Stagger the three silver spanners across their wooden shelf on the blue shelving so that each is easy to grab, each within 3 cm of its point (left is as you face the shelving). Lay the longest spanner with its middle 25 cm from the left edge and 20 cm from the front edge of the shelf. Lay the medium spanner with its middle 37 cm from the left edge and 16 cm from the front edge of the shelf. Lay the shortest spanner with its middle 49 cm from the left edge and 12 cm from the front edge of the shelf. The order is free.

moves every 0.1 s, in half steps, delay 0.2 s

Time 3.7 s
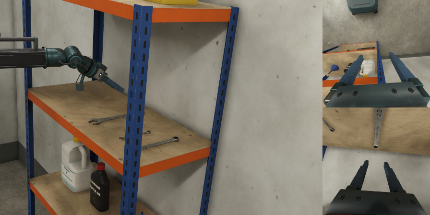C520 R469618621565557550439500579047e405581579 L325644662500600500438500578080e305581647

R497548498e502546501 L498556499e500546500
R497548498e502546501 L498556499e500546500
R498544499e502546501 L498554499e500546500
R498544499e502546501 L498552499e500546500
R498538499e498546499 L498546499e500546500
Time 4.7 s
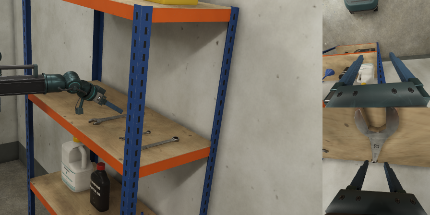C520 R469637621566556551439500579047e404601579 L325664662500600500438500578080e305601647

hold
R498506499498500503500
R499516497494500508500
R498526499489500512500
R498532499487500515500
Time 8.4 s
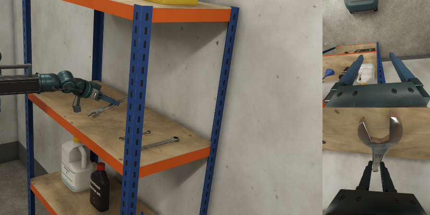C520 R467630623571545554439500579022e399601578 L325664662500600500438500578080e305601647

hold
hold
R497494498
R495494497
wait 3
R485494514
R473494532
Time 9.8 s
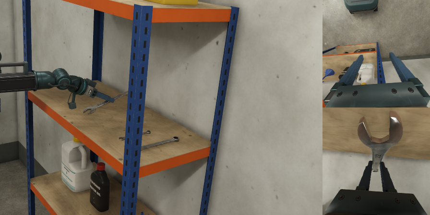C520 R458630635571545554439500579022e390601590 L325664662500600500438500578080e305601647

R437496583
R437498583499498502500
R437504583498498503500
R440518578493498510500
R447532570489500517500
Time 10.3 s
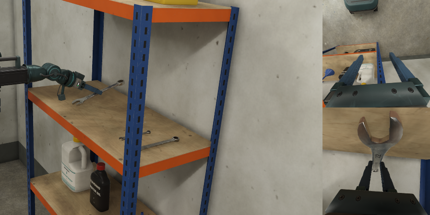C520 R442630657570546555438500579022e377601609 L325664662500600500438500578080e305601647

R465542548484500520500
R483544522483500522500
R494538505485500519500
R498528499487500515500
R498518499492500512500
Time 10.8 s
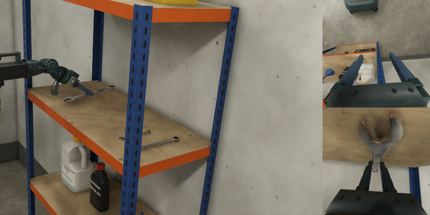C520 R433641670562562548438500579022e376601623 L325664662500600500438500578080e305601647

R498510496494500508500
R498504496
hold
hold
R501502498497500501513
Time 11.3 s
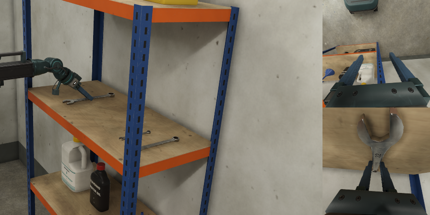C520 R432644670557569545438500579022e378601625 L325664662500600500438500578080e305601647

hold
hold
hold
hold
R495504507
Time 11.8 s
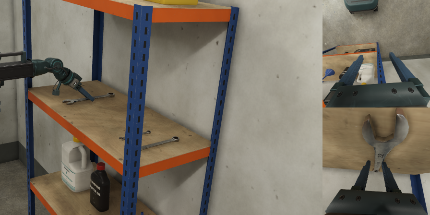C520 R433644669557569545438500579034e379601624 L325664662500600500438500579080e305601647

hold
L500500500
hold
R495502507
R495492507502500497500
R495480507507500490500
R501460496512498482500
R509446477517498478500
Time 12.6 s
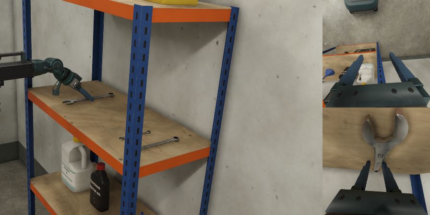C520 R433644670558567546439500579035e377601624 L325664662500600500438500578080e305601647

R527450446516500480500 L497496498
R546464422512500486500
R556478407 L498496499
R557488406502500497500
R557492406
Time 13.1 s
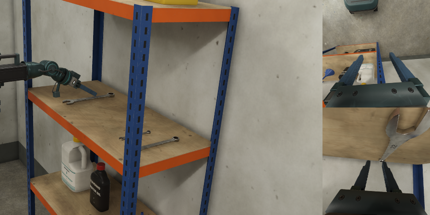C520 R440634658567552553438500579035e379601607 L325664663500600500438500579080e305601647

R557496406
R558496404
R558496404
R557496406
R557498406
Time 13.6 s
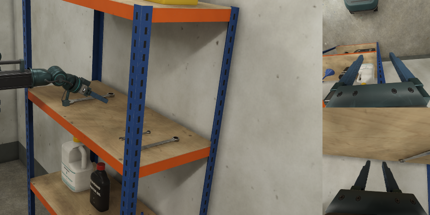C520 R455633633568551553438500578035e392601585 L325664662500600500438500578080e305601647

R557498408
R557496408
R557496406
R558496404
R557496406500502500500
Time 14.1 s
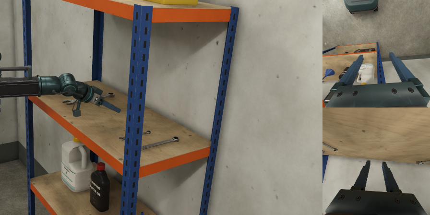C520 R472633606568551553438500579035e406601564 L325664662500600500438500578080e305601647

R556496407
R551496414
R546498425
R532502446498500503500
R519506465497500505500
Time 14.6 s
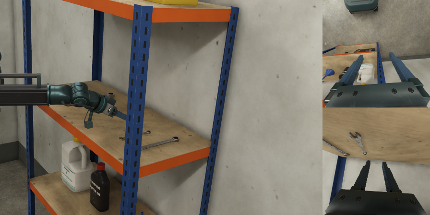C520 R486634585568551553439500579035e420601545 L325664662500600500438500578080e305601647

R506504485
R501500496
R497496501
hold
hold
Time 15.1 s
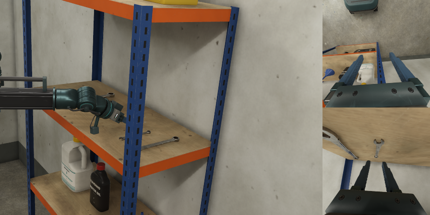C520 R490635579566554552439500579035e423601542 L325664662500600500438500578080e305601647

hold
R498504499498500503500
R498514499493500507500
R499524502489500512500
R497530501488500514500
R498526499490500515500
R498520499492500512500
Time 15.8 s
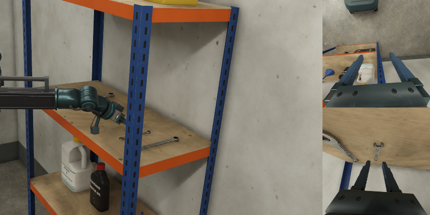C520 R490639579563560549438500579035e426601544 L325664662500600500438500578080e305601647

R498512499493498507500
R497508501495498504500
R497502501498500503500
hold
hold
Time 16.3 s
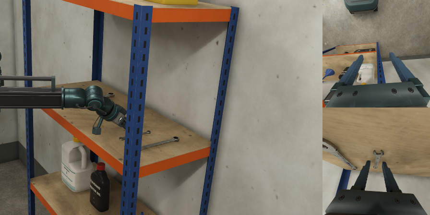C520 R490644579558568545438500578035e429601546 L325664662500600500438500578080e305601647

R497500501500500500465
hold
hold
hold
hold
hold
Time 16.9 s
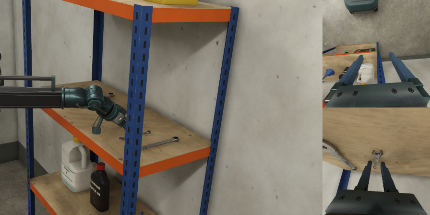C520 R489644579557568546438499579012e429601546 L325664662500600500438500578080e305601647

R502500497498500499500
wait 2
R501488498503500495500
R501476498508500488500
R496458499515500481500
R490448500517500478500
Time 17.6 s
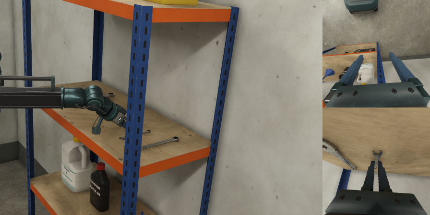C520 R490643579559565547438500578009e428601545 L325664662500600500438500579080e305601647

R485452504515500481500
R483466510511500488500
R487480508506500492500
hold
R497494501
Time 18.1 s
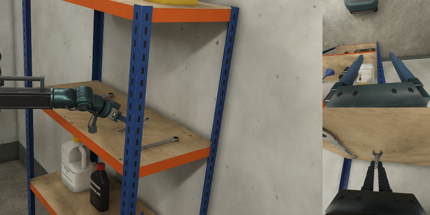C520 R487634581567552553438500579009e420601543 L325664662500600500438500578080e305601647

hold
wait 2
R482496512
R465496527
R444494544
R430496556
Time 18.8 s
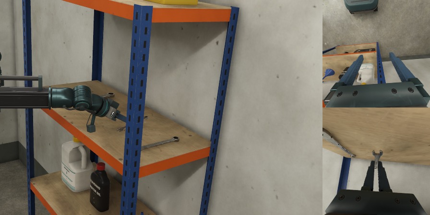C520 R484634583568551553438500579009e417601545 L325664662500600500438500578080e305601647

R420496564
R414496570
R413500571499500502500
R417506569497500505500
R432520558492500512500
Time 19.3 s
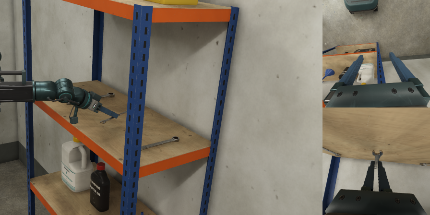C520 R464634600567552553438500579009e398601559 L325664662500600500438500578080e305601647

R450534541488498518500
R473538522485498519500
R490532508487500515500
R498522499492500512500
R499512497494500508500
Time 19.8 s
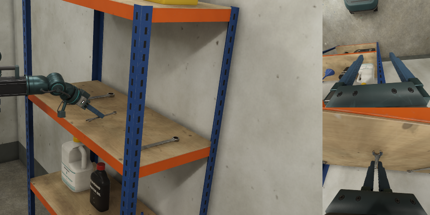C520 R453642610560565547438500578009e393601570 L325664662500600500438500578080e305601647

hold
R498498499
hold
R498498499
R498498499500500500533
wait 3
R497498501
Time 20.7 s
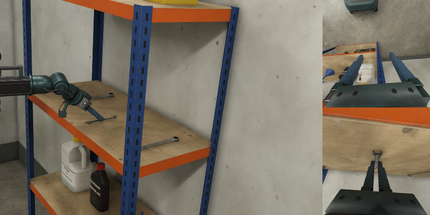C520 R454644610557568546438500578009e395601571 L325664662500600500438500578080e305601647

hold
hold
hold
R498498503
hold
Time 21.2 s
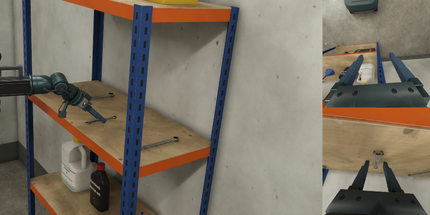C520 R454644609557568545438500579042e395601571 L325664662500600500438500578080e305601647

hold
R498488503503500495500
R499474502508500488500
R506458492515500481500
R517448478517500478500
R544454457515500481500
R568468440509502487500
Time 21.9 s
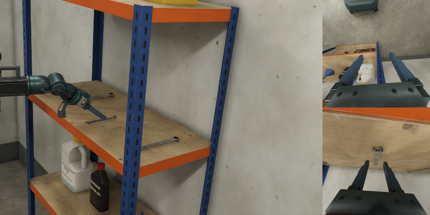C520 R455637608564557551438500579042e392601566 L325664662500600500438500578080e305601647

R582482430505504493500
R583490428502504497500
R581494427501504498500
R582496425500504500500
R581498427500506500500
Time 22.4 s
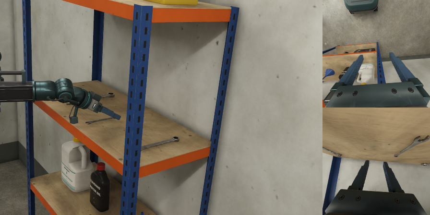C520 R476633591569551551440500580042e408601552 L325664662500600500438500578080e305601647

R581496427500506500500
R581496427
R581496427500504500500
R574496434
R565496443
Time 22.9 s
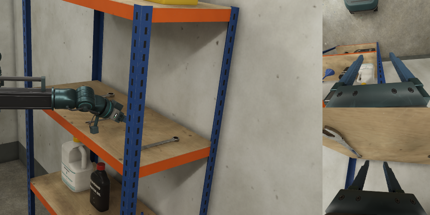C520 R495634573571551549443500582042e428601537 L325664662500600500438500578080e305601647

R544500460499502502500
R527504475498502503500
R510504490
hold
R497496498500500500500
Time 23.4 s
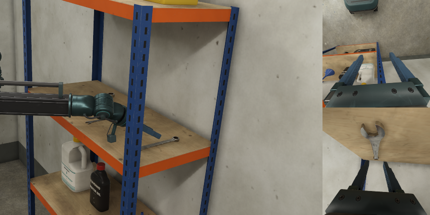C520 R509635562570553547444500583042e440601530 L325664662500600500438500578080e305601647

hold
R498496499
R497504501498500503500
R497514501494500508500
R499524502491500513500
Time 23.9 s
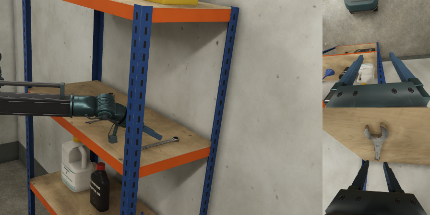C520 R509635562570554547444500583042e440601530 L325664662500600500438500578080e305601647

R500528500490500515500
R497526501490500515500
R496520499492500512500
R497512501494500508500
R497506501495500504500
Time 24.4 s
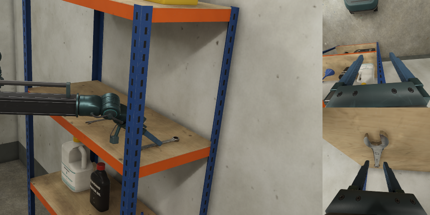C520 R509642562563565542444500583042e445601533 L325664662500600500438500578080e305601647

R497502501
R497500501499500502500
hold
hold
R497500501498498499460
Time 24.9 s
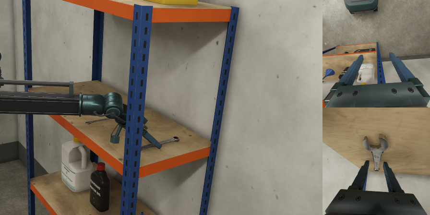C520 R509644562561568541445500583042e446601534 L325664662500600500438500578080e305601647

R497498501498498499460
R496500499500500500460
hold
hold
R498500499498498499470
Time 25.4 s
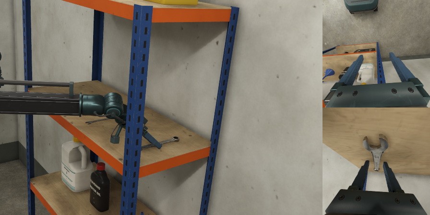C520 R509644562561568541445499583030e446601534 L325664662500600500438500578080e305601647

hold
hold
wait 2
R501492498502502497500
R501482498506502492500
R498468499510500485500
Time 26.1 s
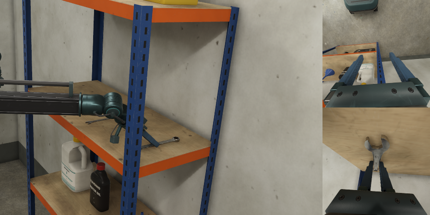C520 R509644562561568541444500583017e446601534 L325664662500600500438500578080e305601647

R494458498512500482500
R492454502511500481500
R492456504511500481500
R489464509510500485500
R485474512507500490500
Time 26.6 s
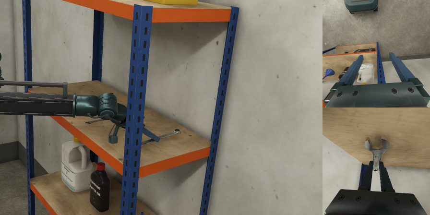C520 R508636562570554546445500583017e439601531 L325664662500600500438500578080e305601647

R489484509
hold
R497494501
hold
hold
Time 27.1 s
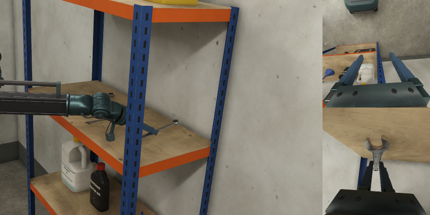C520 R507633564572550548445500583017e436601531 L325664662500600500438500578080e305601647

hold
R484494513
R469494532
R453494551
R443494563500498500500
R433494573
R429494580501498498500
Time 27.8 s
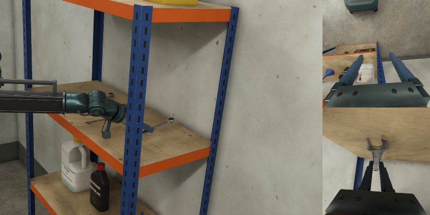C520 R500633572572550548444500583017e429601539 L325664662500600500438500578080e305601647

R427494583500496500500
R425494582
R426494580500496500500
R427494583500496500500
R427496583500496500500
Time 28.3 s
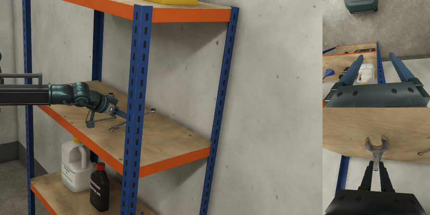C520 R482633593571550550442500582017e412601556 L325664662500600500438500578080e305601647

R428496581500496500500
R426494580
R425494582503496499500
R428494581
R429496580500496500500
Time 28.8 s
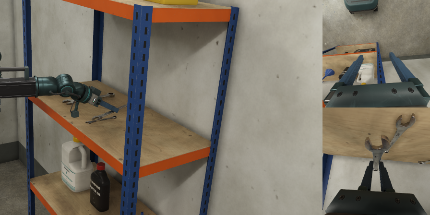C520 R463633614570550552440500580017e395601573 L325664662500600500438500578080e305601647

R429502580496496502500
R430512578495498507500
R447526561491500513500
R465538541485500519500
R485538519485500519500
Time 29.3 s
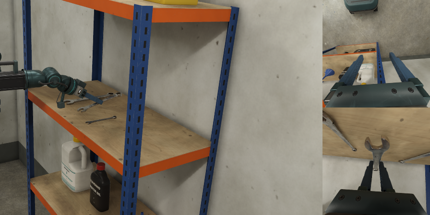C520 R446635636567553552438500579017e382601591 L325664662500600500438500578080e305601647

R494532505487500515500
R497520498492500512500
R497512498494500508500
hold
hold
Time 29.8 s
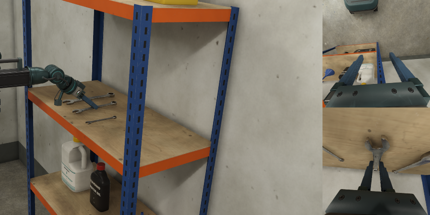C520 R443644640558567546438500579017e385601597 L325664662500600500438500578080e305601647

hold
R499498497500500500513
hold
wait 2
R498498503
hold
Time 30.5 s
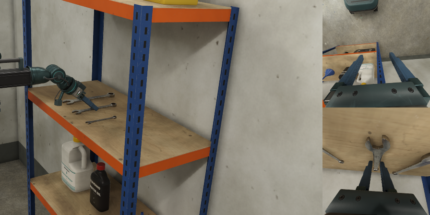C520 R443644639558568545438500579030e386601597 L325664662500600500438500578080e305601647

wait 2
R496486502503500495500
R496474502508500488500
R496458499515500481500
R493446493517498478500
R474438478520498475500
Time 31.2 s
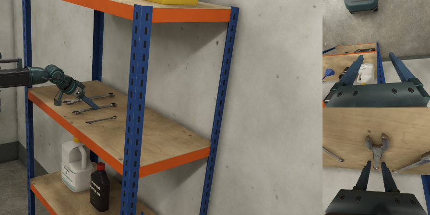C520 R443641640561563548438500579030e383601595 L325664663500600500438500578080e305601647

R453438463520500475500
R431450448515500481500
R419466438511500488500
R415482433505500493500
R417490434
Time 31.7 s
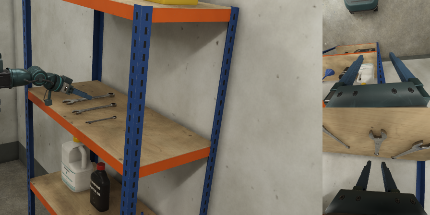C520 R432628631571543556438500578030e364601580 L325664662500600500438500578080e305601647

R422496437
R430496443
R446498456
R460498470
R477498484
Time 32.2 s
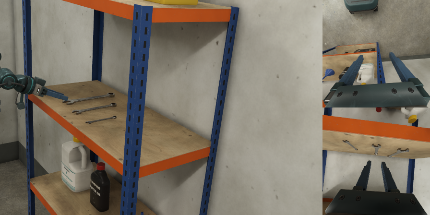C520 R412627615572541556438500578030e345601565 L325664662500600500438500578080e305601647

hold
hold
hold
hold
hold
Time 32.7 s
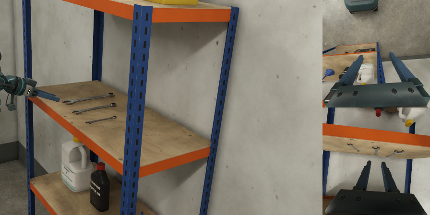C520 R408627612572541556438500578030e342601563 L325664662500600500438500578080e305601647

hold
hold
hold
hold
hold
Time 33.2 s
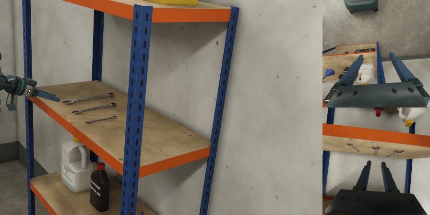C520 R408627612572541556438500578030e342601563 L325664662500600500438500578080e305601647

hold
hold
hold
hold
hold
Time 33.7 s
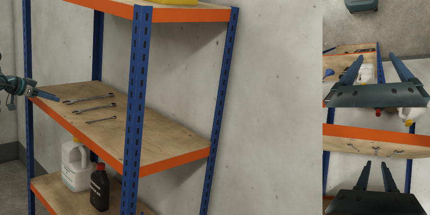C520 R408627612572541556438500578030e342601563 L325664662500600500438500578080e305601647

done
